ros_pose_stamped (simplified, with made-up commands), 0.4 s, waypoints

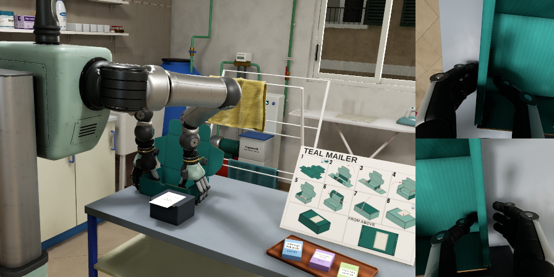R 587 -157 28, 13 -6 -99, -2 -100 6, 32, tips 0 -27 145, 23 23 147, 0 23 147, -23 23 147. L 586 67 27, 13 3 -99, 0 -100 -3, 30, tips 0 25 145, 23 -23 146, 0 -23 146, -23 -23 147. Base. Camera -708 -869 639, 86 44 -25, 47 -88 5
right_pose: {position: {x: 0.5869, y: -0.1568, z: 0.0277}, orientation: {x: 0.997, y: -0.010, z: 0.067, w: 0.028}}
right_gripper: {position: 0.0324}
right_thumb: {thumb_x: 0.0000, thumb_y: -0.0270, thumb_z: 0.1449}
right_index: {index_x: 0.0230, index_y: 0.0232, index_z: 0.1465}
right_middle: {middle_x: 0.0000, middle_y: 0.0231, middle_z: 0.1468}
right_ring: {ring_x: -0.0230, ring_y: 0.0231, ring_z: 0.1467}
left_pose: {position: {x: 0.5862, y: 0.0667, z: 0.0268}, orientation: {x: -0.998, y: 0.002, z: -0.065, w: 0.017}}
left_gripper: {position: 0.0301}
left_thumb: {thumb_x: 0.0000, thumb_y: 0.0248, thumb_z: 0.1447}
left_index: {index_x: 0.0230, index_y: -0.0234, index_z: 0.1461}
left_middle: {middle_x: 0.0000, middle_y: -0.0230, middle_z: 0.1463}
left_ring: {ring_x: -0.0230, ring_y: -0.0232, ring_z: 0.1467}
base: {forward: 0.0000, left: 0.0000, turn_left: 0.000}

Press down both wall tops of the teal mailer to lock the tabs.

right_pose: {position: {x: 0.5864, y: -0.1581, z: 0.0277}, orientation: {x: 0.997, y: -0.010, z: 0.067, w: 0.028}}
right_gripper: {position: 0.0302}
right_thumb: {thumb_x: 0.0000, thumb_y: -0.0248, thumb_z: 0.1448}
right_index: {index_x: 0.0230, index_y: 0.0229, index_z: 0.1466}
right_middle: {middle_x: 0.0000, middle_y: 0.0228, middle_z: 0.1470}
right_ring: {ring_x: -0.0230, ring_y: 0.0230, ring_z: 0.1468}
left_pose: {position: {x: 0.5861, y: 0.0665, z: 0.0265}, orientation: {x: -0.998, y: 0.002, z: -0.065, w: 0.017}}
left_gripper: {position: 0.0299}
left_thumb: {thumb_x: 0.0000, thumb_y: 0.0254, thumb_z: 0.1443}
left_index: {index_x: 0.0230, index_y: -0.0236, index_z: 0.1460}
left_middle: {middle_x: 0.0000, middle_y: -0.0229, middle_z: 0.1463}
left_ring: {ring_x: -0.0230, ring_y: -0.0234, ring_z: 0.1466}
base: {forward: 0.0001, left: 0.0000, turn_left: 0.000}
